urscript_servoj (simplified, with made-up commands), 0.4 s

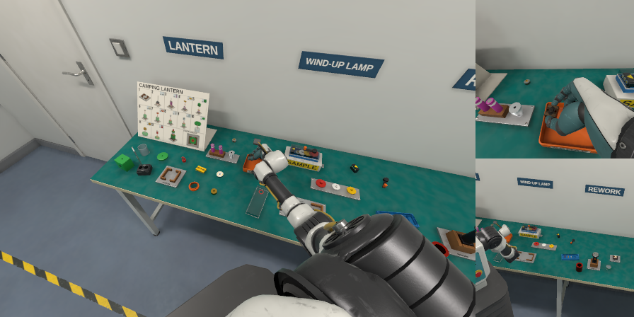R joints 11 25 68 7 -29 78, 558 -463 71, 59 32 -74, 48 -87 0, 13, tips 15 27 124, 15 65 125, 7 45 63, -10 43 56, -22 42 51. Torso joints 457. Base. Head -34 47. Camera 57 -49 758, 56 -37 -74, -55 -83 0
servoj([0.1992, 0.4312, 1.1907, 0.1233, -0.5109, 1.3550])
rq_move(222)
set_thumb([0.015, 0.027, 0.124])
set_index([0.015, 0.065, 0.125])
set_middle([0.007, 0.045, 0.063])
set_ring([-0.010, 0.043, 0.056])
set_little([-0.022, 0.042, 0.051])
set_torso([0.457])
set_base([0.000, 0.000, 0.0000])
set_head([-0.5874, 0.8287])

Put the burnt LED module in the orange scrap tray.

servoj([0.2196, 0.4132, 1.1073, 0.1187, -0.4464, 1.3375])
rq_move(255)
set_thumb([0.016, 0.033, 0.123])
set_index([0.016, 0.060, 0.124])
set_middle([0.007, 0.044, 0.066])
set_ring([-0.010, 0.043, 0.057])
set_little([-0.022, 0.041, 0.053])
set_base([0.000, 0.000, 0.0001])
